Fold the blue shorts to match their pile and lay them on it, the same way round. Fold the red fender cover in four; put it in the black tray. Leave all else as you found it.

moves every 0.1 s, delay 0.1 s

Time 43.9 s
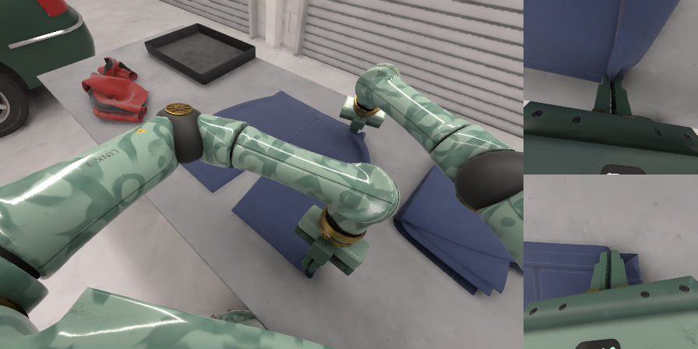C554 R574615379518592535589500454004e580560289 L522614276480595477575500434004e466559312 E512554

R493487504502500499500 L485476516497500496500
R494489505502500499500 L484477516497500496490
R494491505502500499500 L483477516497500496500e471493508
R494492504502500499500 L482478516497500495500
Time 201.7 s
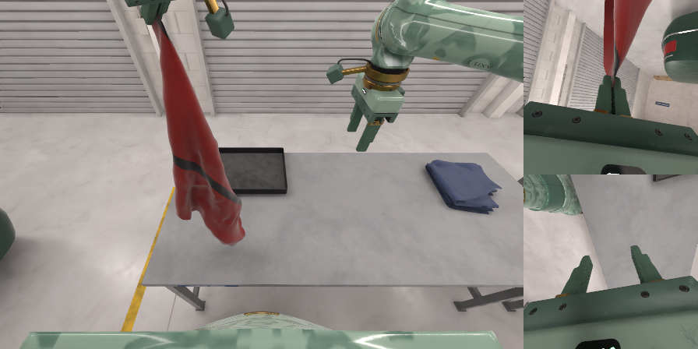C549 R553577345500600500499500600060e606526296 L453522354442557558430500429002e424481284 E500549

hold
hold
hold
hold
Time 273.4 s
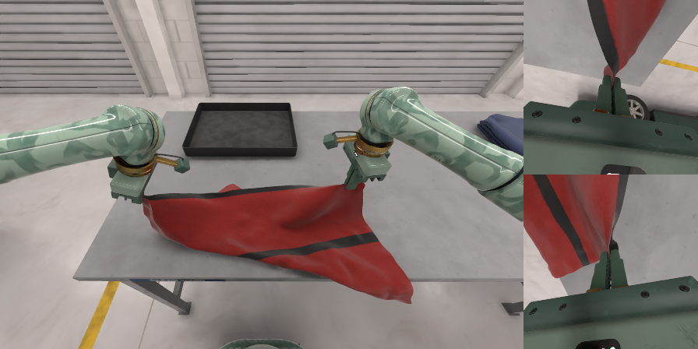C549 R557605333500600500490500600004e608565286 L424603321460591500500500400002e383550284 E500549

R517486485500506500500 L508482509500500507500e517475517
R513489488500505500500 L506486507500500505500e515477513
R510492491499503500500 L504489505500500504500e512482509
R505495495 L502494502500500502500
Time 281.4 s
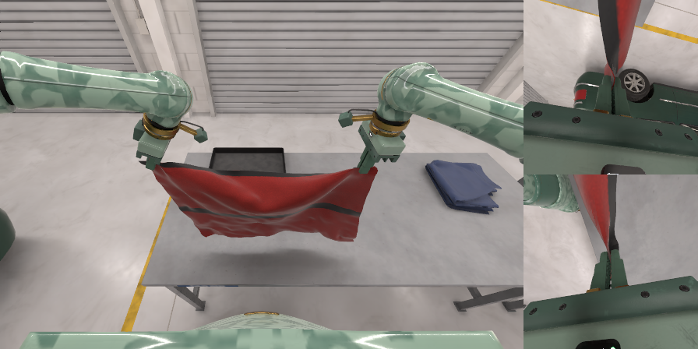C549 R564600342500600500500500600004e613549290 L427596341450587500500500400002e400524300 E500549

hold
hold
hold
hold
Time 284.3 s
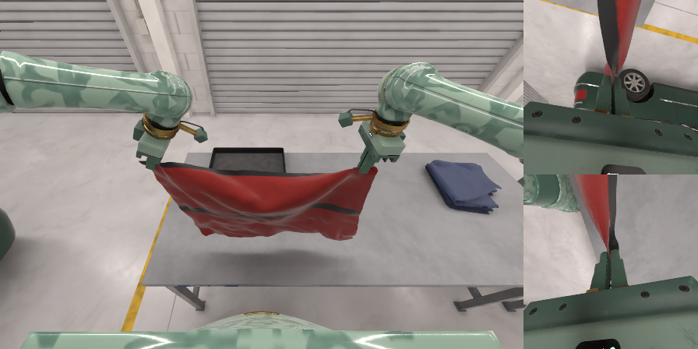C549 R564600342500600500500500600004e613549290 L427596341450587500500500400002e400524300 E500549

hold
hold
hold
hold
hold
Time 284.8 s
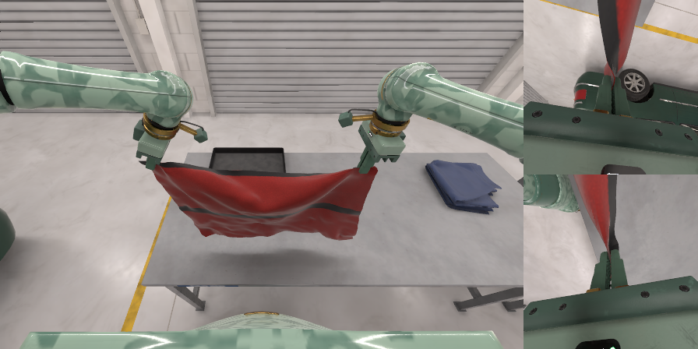C549 R564600342500600500500500600004e613549290 L427596341450587500500500400002e400524300 E500549

hold
hold
hold
hold
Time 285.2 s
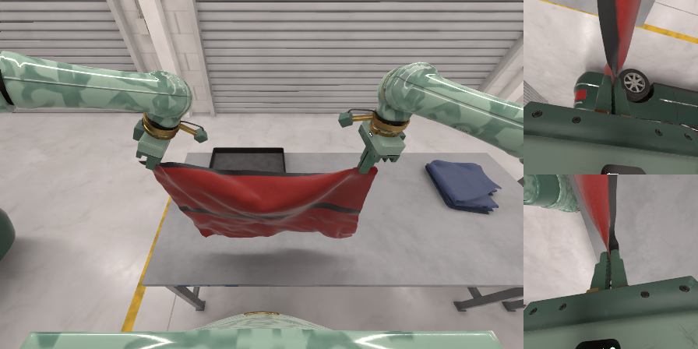C549 R564600342500600500500500600004e613549290 L427596341450587500500500400002e400524300 E500549

hold
hold
hold
hold
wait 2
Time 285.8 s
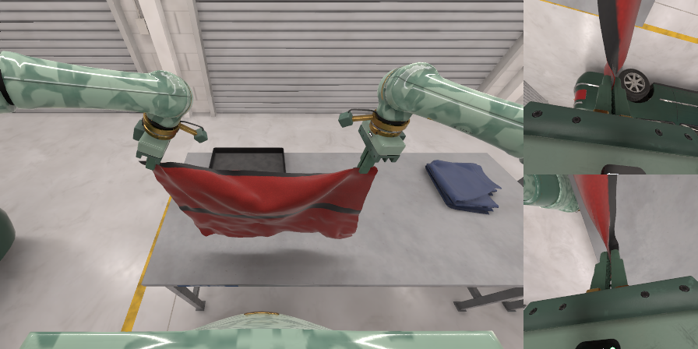C549 R564600342500600500500500600004e613549290 L427596341450587500500500400002e400524300 E500549

hold
hold
hold
hold
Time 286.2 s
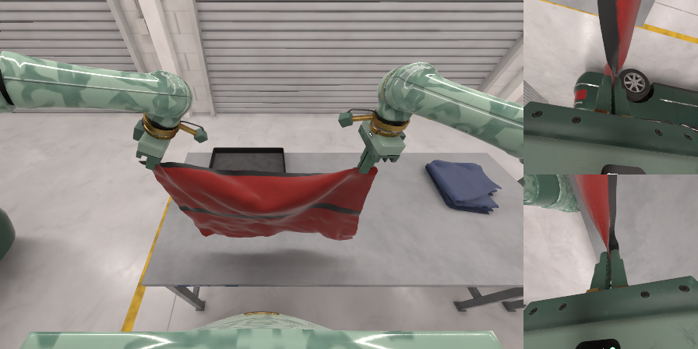C549 R564600342500600500500500600004e613549290 L427596341450587500500500400002e400524300 E500549

hold
hold
hold
hold
hold
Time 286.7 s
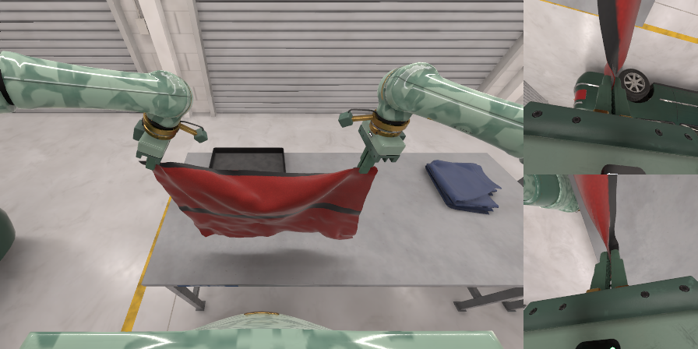C549 R564600342500600500500500600004e613549290 L427596341450587500500500400002e400524300 E500549

hold
hold
hold
hold
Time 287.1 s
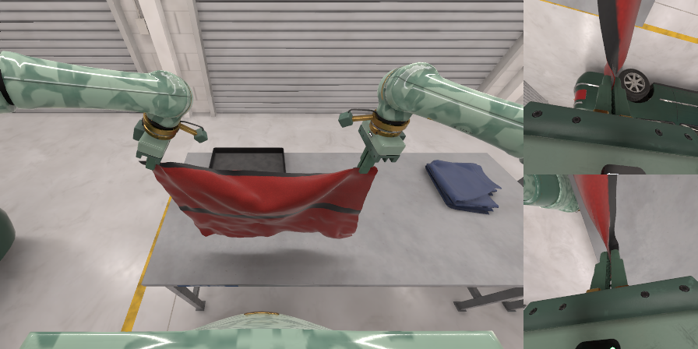C549 R564600342500600500500500600004e613549290 L427596341450587500500500400002e400524300 E500549

hold
hold
hold
hold
hold
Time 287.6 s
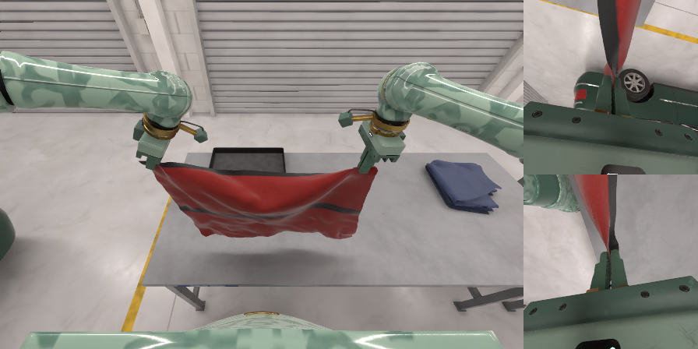C549 R564600342500600500500500600004e613549290 L427596341450587500500500400002e400524300 E500549

hold
hold
hold
R500490499500501500500 L500506500500500497500
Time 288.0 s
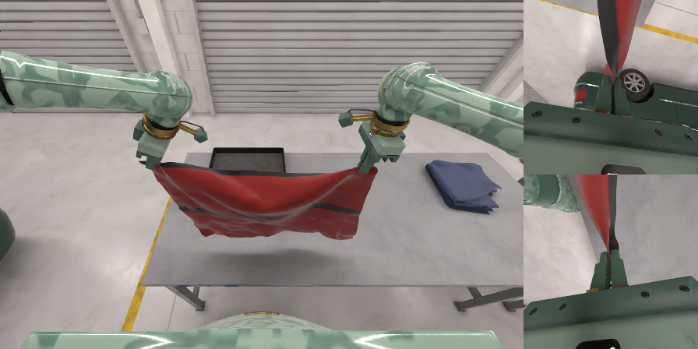C549 R564600342500600500500500600004e613549290 L427596341450587500500500400002e400524300 E500549

R499479499500502501500 L501514500500500494500
R497468499500503502500 L502521499500500491500
R496461500500504502500 L503525499500500488500
R495460500500504503500 L504527499500500486500
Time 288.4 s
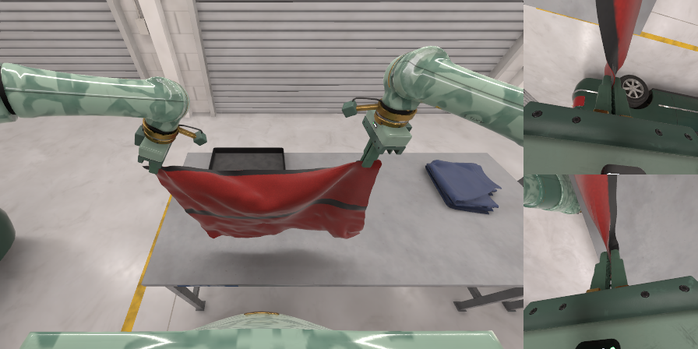C549 R564592342498600500502500600004e614545290 L428601341457590500501500400002e397529299 E500549

R494460499500504503500 L505528499500500486500
R493460499500504503500 L507529499500500487500
R491461499500504503500 L509529499500500486500
R488462500500505503500 L512528499500500486500
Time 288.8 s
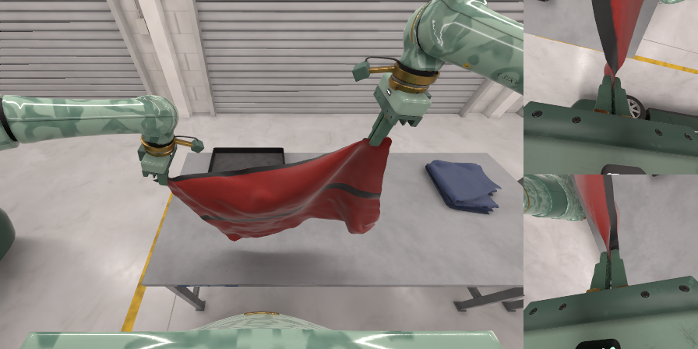C549 R561574342494600501509500600004e613535291 L430614341476597499501499400002e391539297 E500549

R484461500500505503500 L516528500501500486500
R481463499500505503500 L519528500501500486500
R479465499500504503500 L521528499500500485500
R477466499501504503500 L524527499500500485500
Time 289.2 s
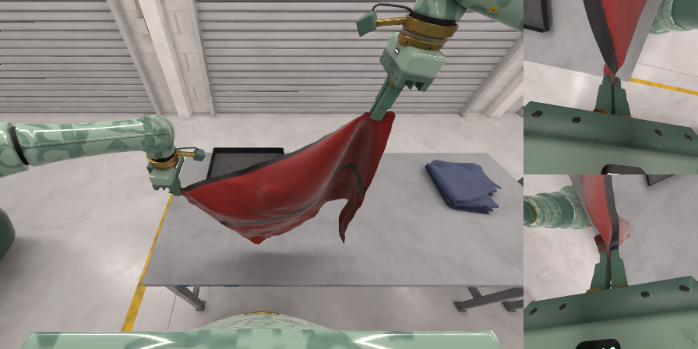C549 R555558342490599501516500599004e609525293 L436627342496600500501500400002e389548294 E500549

R476468499501505503500 L525525499500500485500
R476471499501505503500 L526522499500500486500
R477476500501504503500 L525519499501500487500
R480482500501503502500 L521515499501500490500
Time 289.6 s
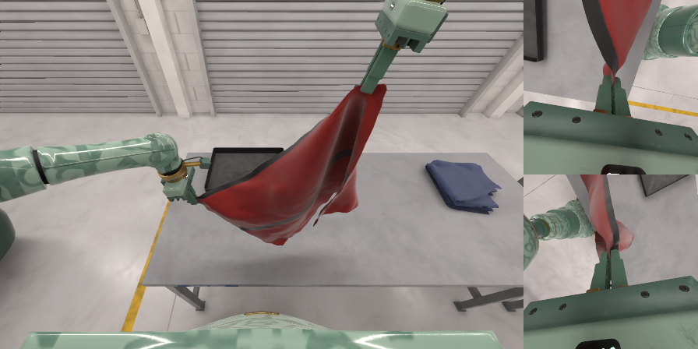C549 R544544342485599503523500597004e602515295 L447638342518598499501499400002e391558293 E500549

R485487499500502502500 L515510499500500493500
R492492499 L508505499500500496500
hold
L501499499
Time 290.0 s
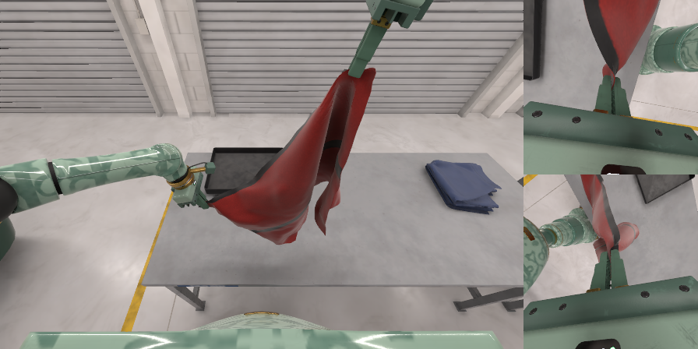C549 R538538342483598504526500597004e598511296 L453643342529596500501500400002e392563292 E500549

hold
hold
hold
hold
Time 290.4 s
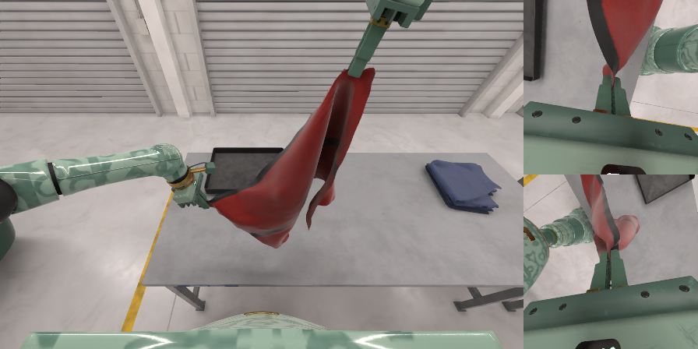C549 R538538342483598504526500597004e598511296 L453643342529596501501500400002e392563292 E500549

hold
hold
hold
hold
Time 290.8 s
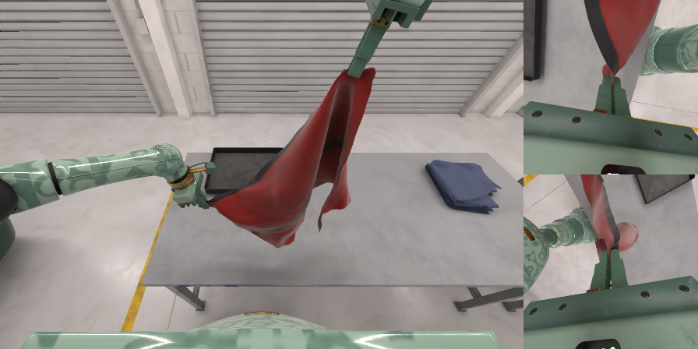C549 R538538342483598504526500597004e598511296 L453643342529596500501500400002e392563292 E500549

hold
hold
hold
hold
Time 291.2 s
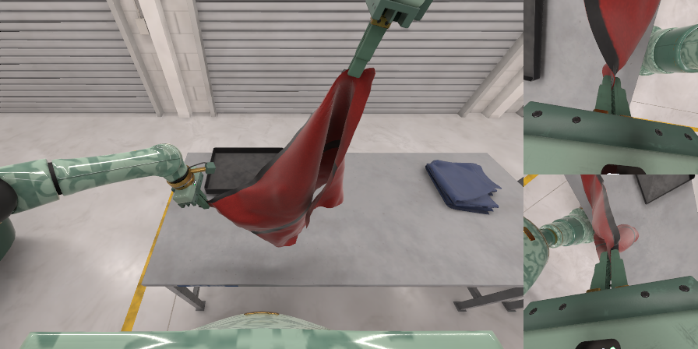C549 R538538342483598504526500597004e598511296 L453643342529596500501500400002e392563292 E500549

hold
hold
hold
hold
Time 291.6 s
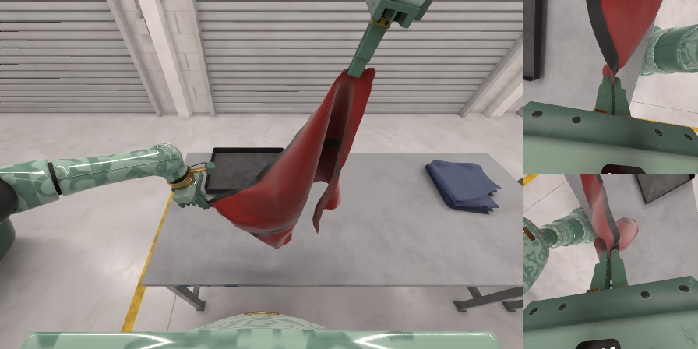C549 R538538342483598504526500597004e598511296 L453643342529596500501500400002e392563292 E500549

hold
hold
hold
hold
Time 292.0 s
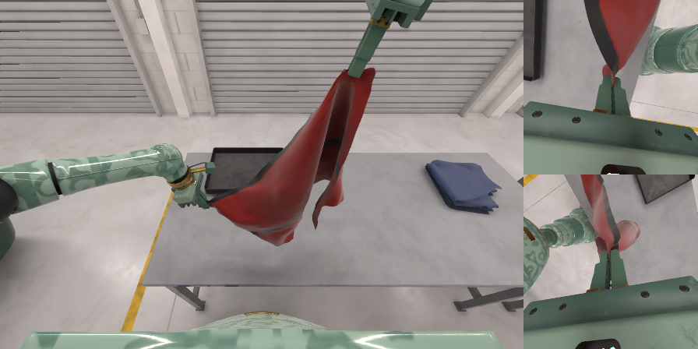C549 R538538342483598504526500597004e598511296 L453643342529596500501500400002e392563292 E500549

hold
hold
hold
hold
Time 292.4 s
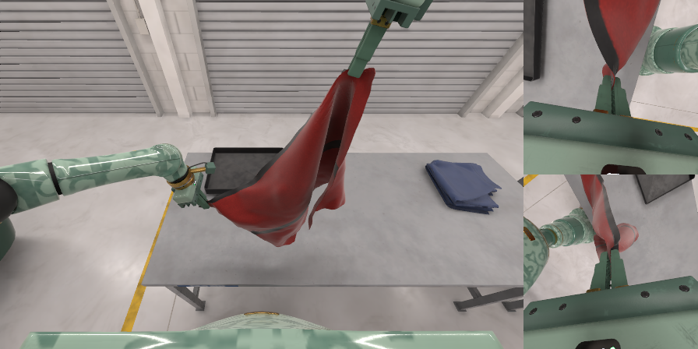C549 R538538342483598504526500597004e598511296 L453643342529596500501500400002e392563292 E500549

hold
hold
hold
hold
